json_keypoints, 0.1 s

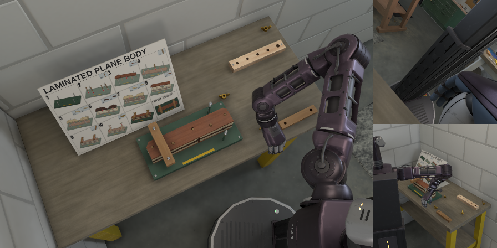R 100 -346 58, 0 0 -100, -59 80 0, 40, tips 13 13 104, 18 65 105, 3 66 105, -11 66 102, -23 67 92. Base. Camera 395 24 1177, 0 -35 -94, -100 -3 1
{"arm": {"points": [99.4, -345.8, 178.0, 117.5, -369.9, 58.0, 81.7, -321.5, 58.0], "thumb": [12.5, 12.8, 104.1], "index": [17.6, 65.3, 105.0], "middle": [3.0, 65.8, 105.3], "ring": [-10.9, 65.8, 102.3], "little": [-23.4, 67.1, 92.0]}, "base": [0.0, 0.0, 0.000]}

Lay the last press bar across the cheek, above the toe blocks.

{"arm": {"points": [99.4, -344.9, 178.3, 117.5, -369.1, 58.3, 81.6, -320.6, 58.3], "thumb": [12.4, 13.3, 104.3], "index": [17.6, 65.5, 105.0], "middle": [3.0, 65.9, 105.3], "ring": [-10.9, 66.0, 102.4], "little": [-23.4, 67.3, 92.0]}, "base": [-25.8, -44.1, -0.053]}
